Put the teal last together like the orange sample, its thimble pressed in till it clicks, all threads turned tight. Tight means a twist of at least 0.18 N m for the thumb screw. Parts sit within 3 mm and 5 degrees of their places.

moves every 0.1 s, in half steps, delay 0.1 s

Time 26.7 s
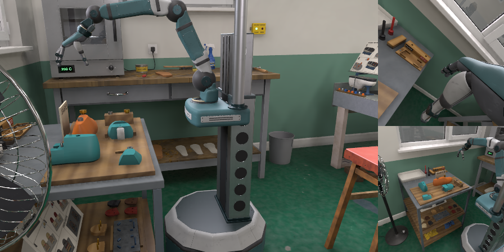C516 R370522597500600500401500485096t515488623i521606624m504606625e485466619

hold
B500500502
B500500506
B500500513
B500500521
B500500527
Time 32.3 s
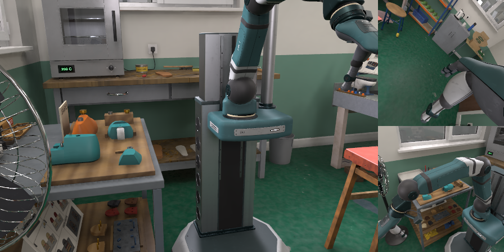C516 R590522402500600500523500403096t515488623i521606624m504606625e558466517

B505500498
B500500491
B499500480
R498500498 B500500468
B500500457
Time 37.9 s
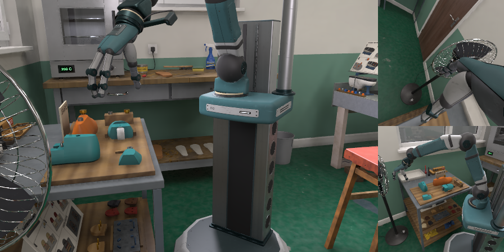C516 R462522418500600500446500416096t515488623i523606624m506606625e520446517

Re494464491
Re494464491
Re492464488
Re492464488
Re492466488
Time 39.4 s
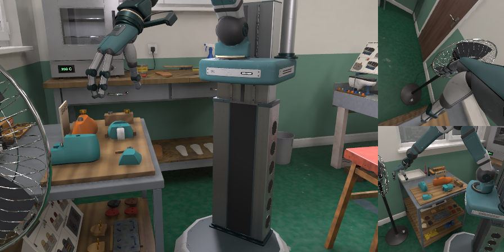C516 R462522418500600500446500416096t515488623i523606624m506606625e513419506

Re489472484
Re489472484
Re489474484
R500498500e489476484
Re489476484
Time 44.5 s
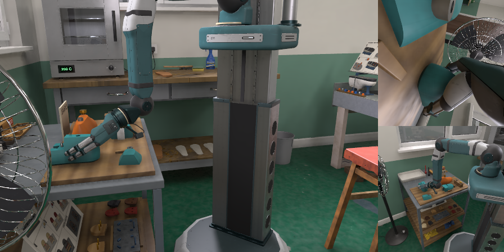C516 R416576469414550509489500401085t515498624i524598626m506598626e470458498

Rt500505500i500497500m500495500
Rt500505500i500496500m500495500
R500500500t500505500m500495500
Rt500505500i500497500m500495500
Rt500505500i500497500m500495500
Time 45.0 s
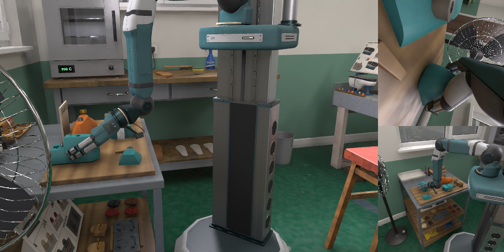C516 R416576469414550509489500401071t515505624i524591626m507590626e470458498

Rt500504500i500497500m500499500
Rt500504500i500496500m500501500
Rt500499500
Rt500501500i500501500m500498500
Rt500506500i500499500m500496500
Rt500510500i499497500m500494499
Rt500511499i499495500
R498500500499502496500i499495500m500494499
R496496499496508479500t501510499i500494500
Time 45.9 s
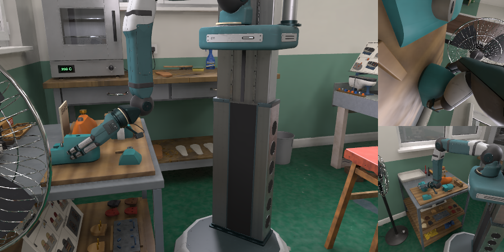C516 R416576469414550509489500401062t515511624i524588626m506587625e470458498

R494494499493516462500i500495500
R494494499492520456500
R494494501490524455500
R492494500490528455500
R489496502487530459500
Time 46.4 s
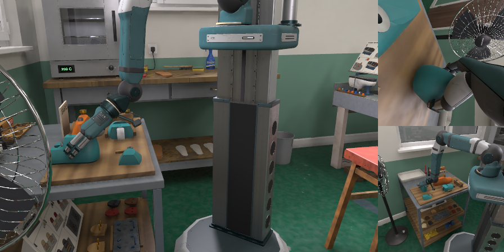C516 R416575469438577517473499404062t514511624i524587625m507588625e470448499

R489496504485534462500
R491498504484536464500
R491500502484538466500t503510500m499493500
R491500504481540470500
R491500506481540472500
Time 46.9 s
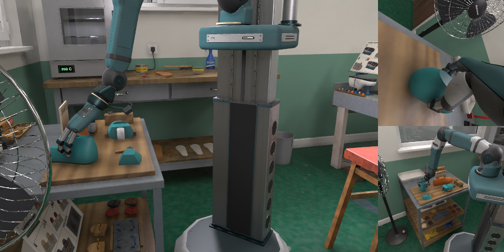C516 R415575468473595518444499417062t513511624i524586625m507589625e470442502

R493502507481542474500
R492504509478542477500t505511499i499498500
R494504509477544481500
R496504509475544481500
R496506509475544483500
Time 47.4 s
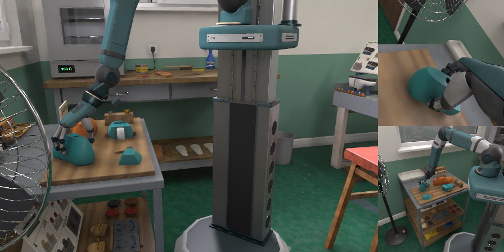C516 R415574469497600502416499445062t515511624i523586625m507589625e468441504

R498506512474544487500
R498508512472542489500t501510499i500498500
R500508510469542490500
R500508510471540490500
R500508510481524494500
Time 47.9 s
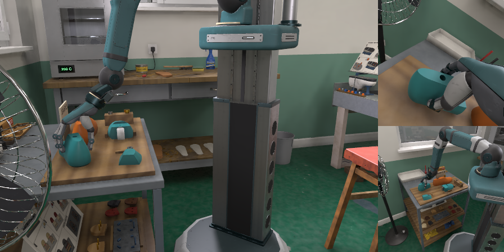C516 R415574469504597475402499481062t514511624i523585625m508590625e467442506

R500508508494510497500
R501508506
R501508506500502498500t505510500i500499500
hold
hold
R501508506493510497500
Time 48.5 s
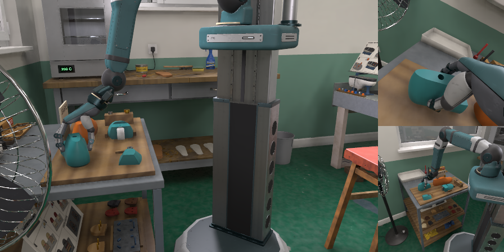C516 R415574469503595469401499488062t514511624i524585625m508591625e467443506

R500508508487518495500
R502510509484520497500
R502510509484518497500
R502508509490512498500t506510499m496490500
hold
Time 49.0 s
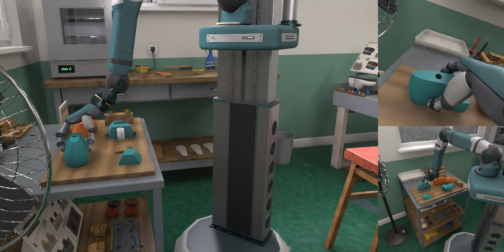C516 R415574469499591458400499500062t514511624i524585625m508591625e466444507

hold
R501508506t504507500m498492500
Rt501502500i500499500m499497500
Rt499499500i500501500m500501500
Rt499497500i500504500m500503500
Rt499495500i500505500m500504500
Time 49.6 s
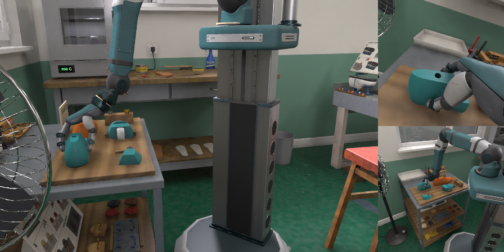C516 R415575469499590457400499501065t516510624i524587625m508594625e466444507

Rt499490500i500506500m499504500
Rt500493500m498504500
Ri500501500m498501500
R500500500502498500500m499497500
R499500496512486502500m500494500
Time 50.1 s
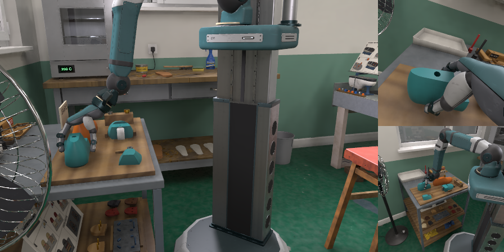C516 R415575470499591458400500502079t515501624i524593626m506598625e466445507

R498498491524474504500
R498498491528468505500
R498498491529466506500
R498498491528466505500
R500500492526468503500t500505500i500495500m500495500
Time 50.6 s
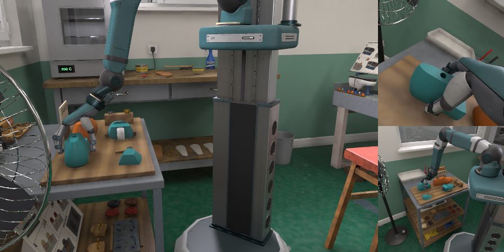C516 R414575469503598479403498476076t515501624i524592625m507593625e467443506

R499500496516480501500
R500500498506492501500t500505500m500495500
Rt500505500i500495500m500495500
Rt500505500m500495500
Rt500504500i500501500m500500501
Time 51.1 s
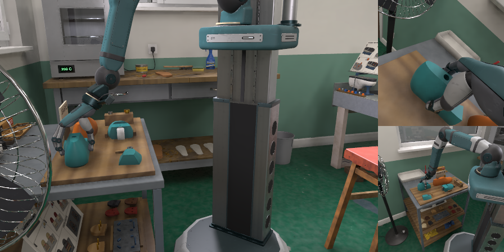C516 R414576468504599489407500464064t515508624i524587625m506587625e467442505

Rt500506500i499497500m500497500
Rt501521498i499489500m500489499
Rt502535493i499480498m499481496
Rt503540490i499478497m499479495
Rt503541490i498478497m499478495
Rt503541489i498478497
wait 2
R500492500
R500482502
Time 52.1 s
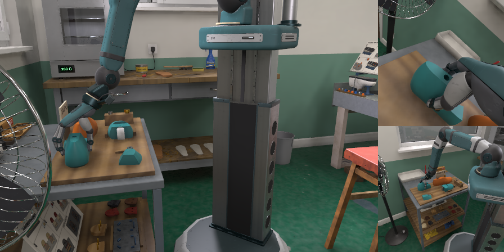C516 R414575468504599489407500464059t515511625i524585625m506585625e467442505

R501460504
R508444512
R528444536500504500500
R549458562500508500500
R562472579500508500500
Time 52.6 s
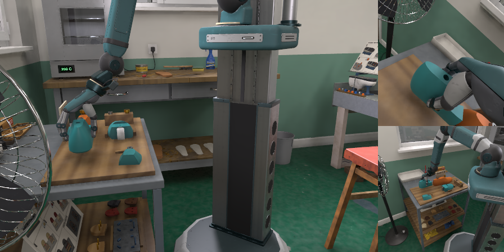C516 R419564474504599489406500466059t515511625i524585625m506585625e469432507

R567480584500510500500
R569484584500512500500
R566486584500512498500
R557496574500510498500
R546508560500510498500
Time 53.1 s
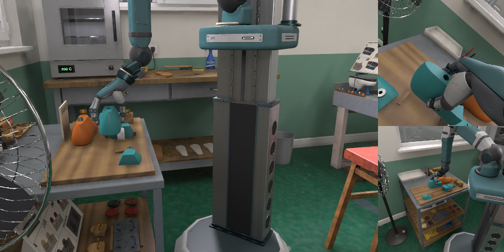C516 R436560496502599488403499475059t515511625i524585625m506585625e471421516

R526510535
hold
hold
hold
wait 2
R500498502
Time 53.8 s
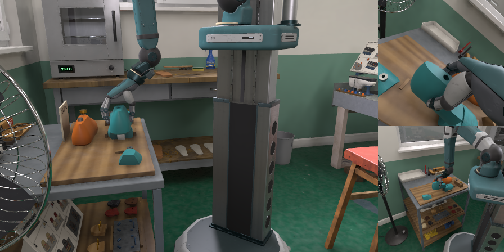C516 R441561502503599488402500478059t515511625i524585625m506585625e469421519

hold
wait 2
R498504500500500502500
R498512500
R498514500
R498512500
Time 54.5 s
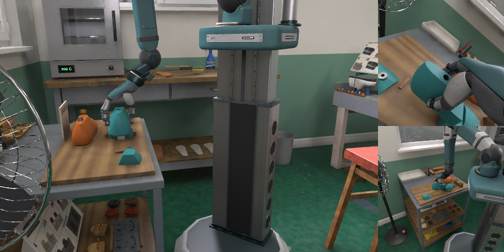C516 R441563502502599488402499478059t515511625i524585625m506585625e468423519

R500514500t502541489
R502514500
hold
R500502502500500500500
R499502504
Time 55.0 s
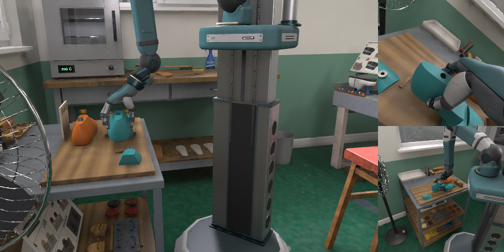C516 R440566502502599488402499478059t517511625i524585626m506585625e467426518

hold
R502500502t498541489m500479495
R502492502
R502486502
R502482502
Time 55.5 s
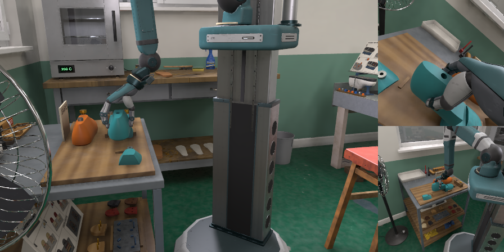C516 R440565502501599488402499478059t517511625i524585625m507584625e467426518

R502480500
R502486498
hold
hold
hold
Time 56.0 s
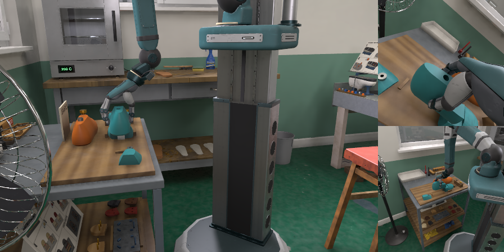C516 R441562502502599488402499478059t512511624i524584625m507585625e469422519

Rt505540489
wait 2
Rt506541489m499478494
hold
R500498498
hold
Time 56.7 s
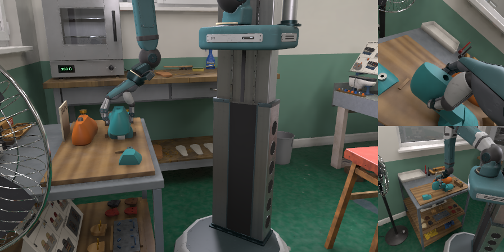C516 R441562502502599488402499478059t514511624i524584625m507585625e469422519

R500498500
R500502500500502500500
R500508500496504499500
R502514500496506499500
R502518500t506541489
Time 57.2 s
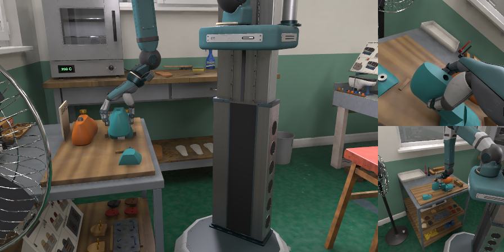C516 R440563501502599486402499480059t514511624i524584625m507585625e468423518

R502514500
R500506500
hold
hold
hold
R500490502
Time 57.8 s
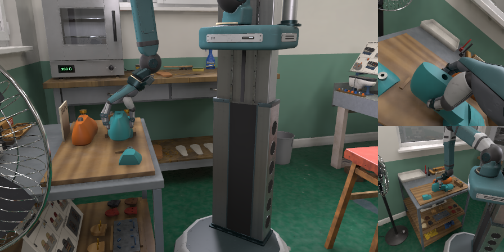C516 R441566501502599486402499481059t515511625i524584625m507585625e467427518

R500482502
R500478500
R502478500
hold
hold
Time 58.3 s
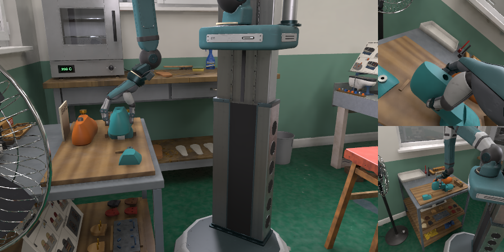C516 R441562502502599486402499481059t516511625i524584625m507584625e468423518

R498498500
hold
hold
R498502500502498500500
R496508499502496500500
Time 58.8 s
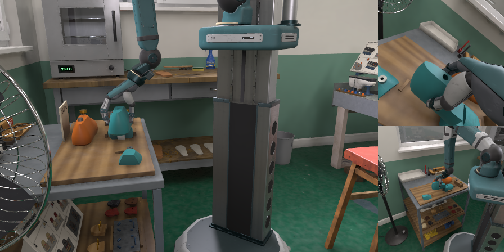C516 R441562502502599486402499481059t516511625i524584625m507584625e469422519

R498512500502498500500
R500512500
R500512500
R500512500
hold
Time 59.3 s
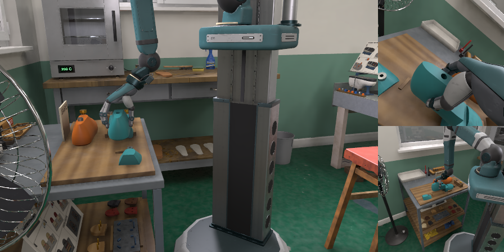C516 R440565501502599487402499479059t517511625i524584625m507584625e467425518

hold
hold
R502492500502498500500t501542489
R504484501502496500500
R504486503506492501500
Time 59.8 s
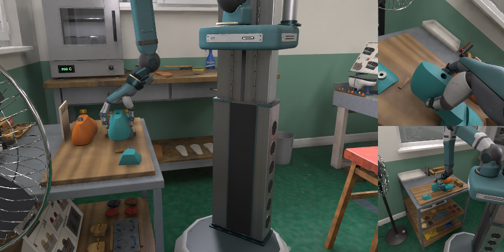C516 R440565502502599488402499478059t517510625i524584625m507584625e467426518

R504492501507488503500
R502496500
R500498500502498500500
hold
hold
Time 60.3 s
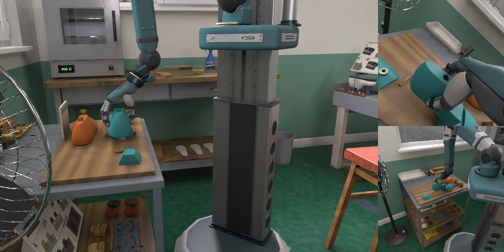C516 R441564502501600492404499473059t517510625i524584625m507584625e468424518

R502494500500500498500t500542489m499480495
R504492499
hold
hold
hold
R500500498496504497500
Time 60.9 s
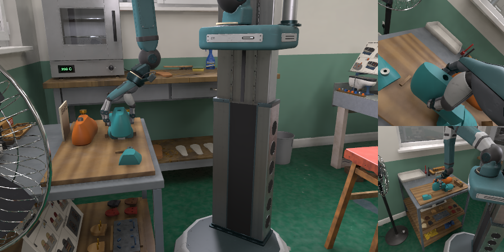C516 R441563502502600492404500473059t514511625i524584625m506585625e469423518

R503502496494508497500
R502500498
hold
Rt504541489m500479495
hold
R500500500
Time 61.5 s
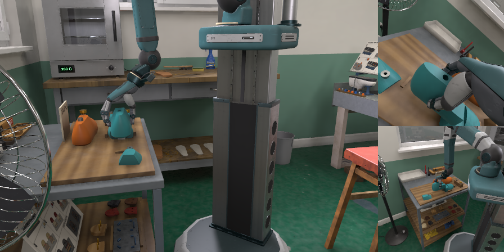C516 R441564501503599489403500476059t514511624i524584625m506585625e468423518

R500504500
R502510500
R502514500
R500514500
hold
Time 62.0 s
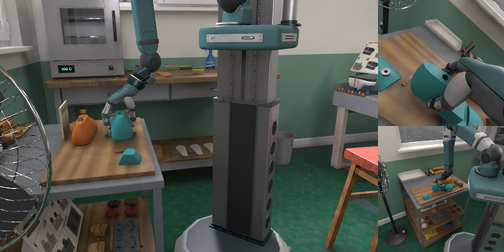C516 R442566501503599489403500476059t514511624i524584625m507585625e467426517

R500502502
hold
R500498500
R500498500
R500508500t505541489
R500520502
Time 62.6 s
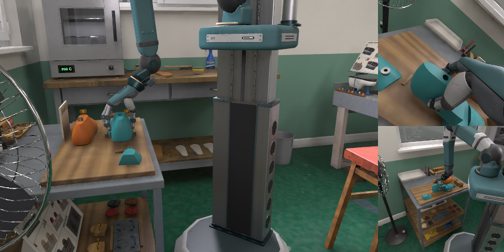C516 R442567501503599490403500476059t514511624i524584625m507585625e467427517

R500524502500502500500
R499524504
R499524504
R501524504500502502500t503532494i499484499m499484497
R500514502t501511499i499494500m499494499
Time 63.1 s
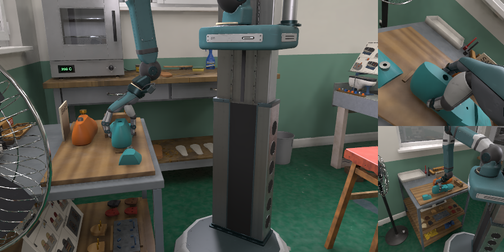C516 R441574502503599489403500477059t515511625i524584625m507585625e464433517

R500504502t500499500i500501500m500501500
R500500502500500500500t500497500i500503500m500503500
Rt500496500i500505500m500505500
Rt500487499i500513500m500513500
Rt500490500i500509500m500509500
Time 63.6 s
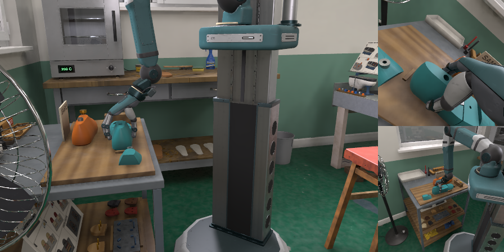C516 R441575502502599489403500477066t515507625i524588626m507588625e464435516

Rt500495500i500502500m500502500
Rt500501500
hold
hold
Rt500501500
hold
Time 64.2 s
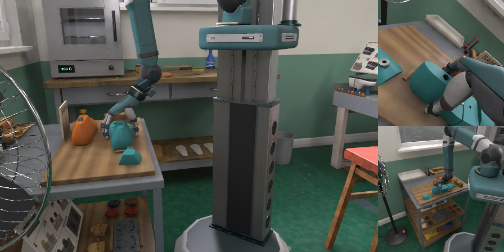C516 R441575502502599489403500477079t515500624i524594626m507594625e464436517

R500494500
R500462500
R500428498t500503500i500497500m500497500
R507414487496502499500
R514418470490506500500t500501500i500502500m499500500
R526446438478510498500t500508501i499498500m500497500
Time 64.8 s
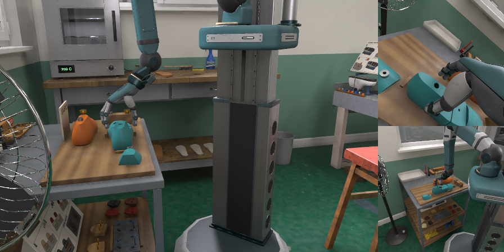C516 R442563501502599487403499478075t515502624i524592626m507592625e469423518

R536476407466512498500t500501500i500498500m500499500
R543494392460514494500t500507500i500498500m500497500
R543504392459514492500t500497500i500499500m500500499
R538524409465510493500m500501500
R529546432473506493500t500496500m500501500
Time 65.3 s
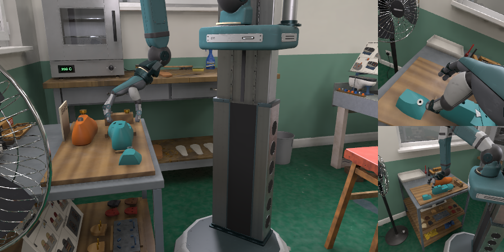C516 R451555477502591459401498490068t515507625i524591626m506589625e477421504

R516562460485504495500
R507564485
R502540498
hold
R500502500
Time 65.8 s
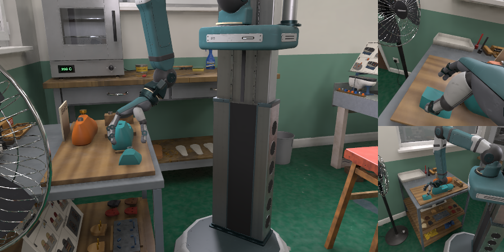C516 R455568467504585448400500493072t515503625i524590626m506591625e476437495

R500500500
R500504500
R500526500
R500548500
R500550502
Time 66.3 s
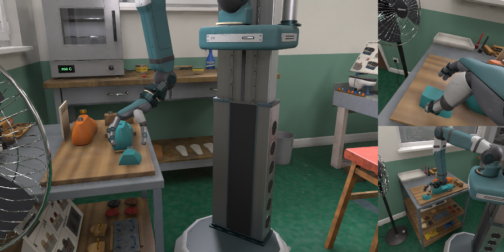C516 R455571467504585448400500493072t515503625i524590626m506591625e475440495

R500538502t500504500i500497500m500495500
R500520502
Rm500495500
Rt500504500i500497500m500495500
Rm500495500
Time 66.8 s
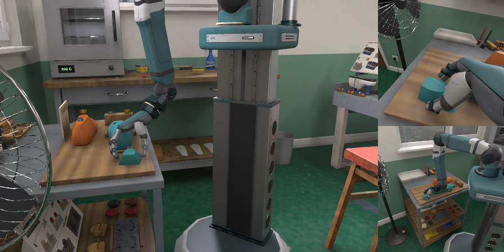C516 R455579467504585448400500493065t515506625i524587626m506586625e474448494

Rt500504500i500497500m500495500
Rt500503500i500497500m500495500
Rt500504500i500497500m500495500
Rt500504500i500496500m501500500
Rt500504500i500496500m500501500
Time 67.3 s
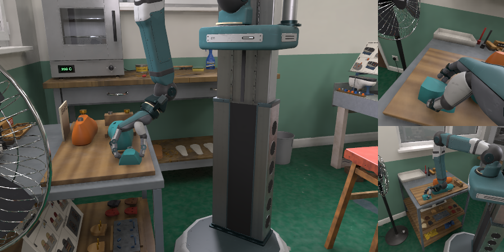C516 R454579467504585448400500493055t515511625i524583626m506579625e474448494

Rt500499500i500496500
Ri500495500
Ri500495500
Ri500494500
Ri500494500
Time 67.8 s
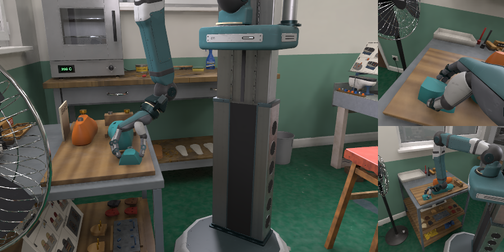C516 R455579467504585448400500493052t515511625i524576626m506580625e474448494

Ri500493500
Rt500503500i500498500m500499500
Rt500508499i500497499m500497499
Rt501512499i499496498m500495499
Ri499495498m500495499
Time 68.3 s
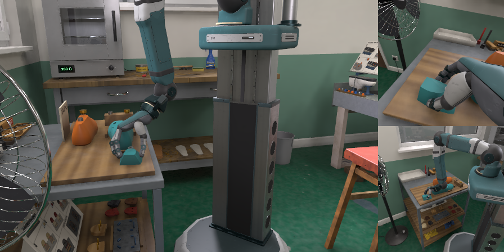C516 R455579467504585448400500493049t515512625i524572626m506579625e474448494

R496500499t501511499i499492499m500494500
R480500496500502500500m500495499
R461500491500504500500i500493499
R447500488504502501500t500512499
R444500485510496502500i499495499m500498500
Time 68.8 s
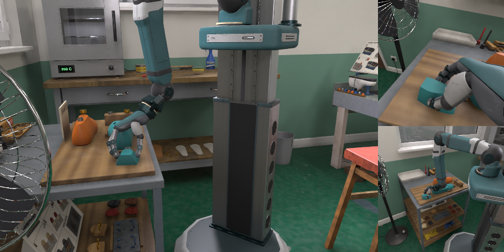C516 R451579466503585448400500495046t516512624i524570626m506576625e473448495

R458498488522484504500
R473498491532472504500t500509499i499498499m500500501
R481498492537464507500
R483500495535462509500
R474500495533460510500
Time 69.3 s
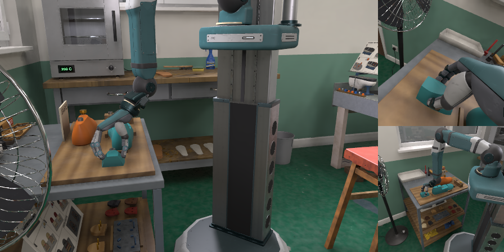C516 R441579464507595468403499477045t516513624i524571625m507576625e473443497

R467500494532460512500
R454502493530462514500
R444502495524468515500
R433502497515482509500
R427504498507496503500t498508500m500499499
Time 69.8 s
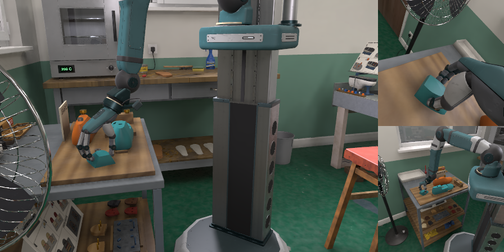C516 R431578464501600497417500445045t516513624i524571625m506576626e472441498

R423502500502504502500
R421502499500508502500
R421504499500508502500i500497500
R423502500500508502500t500509499
R435504500
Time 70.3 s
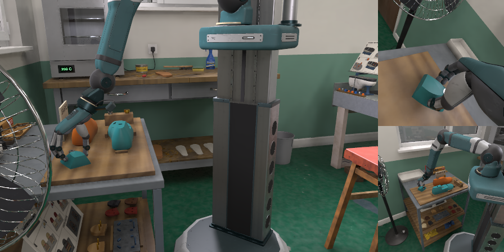C516 R411578463500600501416501446045t514512625i524570625m506574625e468447502

R447504500500504502500
R469502502t501509499i500496499m500499500
hold
hold
hold
